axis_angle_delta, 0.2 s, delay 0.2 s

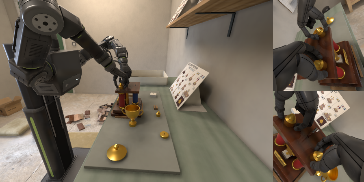R 433 -35 195, -1 -1 -100, 96 28 -2, 28, tips 12 19 104, 20 60 105, 5 61 106, -8 35 48, -18 34 43. L 435 77 193, 0 2 -100, -45 89 2, 32, tips 13 -17 105, 20 -62 106, 5 -62 106, -8 -34 54, -18 -33 48. Base. Camera 567 -709 440, -6 93 -37, 100 6 0

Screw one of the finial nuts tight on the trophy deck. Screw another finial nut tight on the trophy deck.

right position: 0.0 -0.1 0.0; rotation: 0.01 -0.01 1.00 57.6; gripper: 3.1; thumb: 0.0 -0.2 0.0; index: 0.0 0.1 0.0; middle: 0.0 -0.1 0.0; ring: 0.0 -0.2 0.5; little: 0.0 -0.1 0.4
left position: 0.0 -0.3 0.2; rotation: -0.02 -0.01 1.00 57.4; gripper: 3.2; thumb: 0.0 0.0 0.0; index: -0.1 0.0 0.0; middle: 0.0 0.0 0.0; ring: 0.0 0.0 0.2; little: 0.0 0.0 0.1
base: 0.0 0.0 0.0
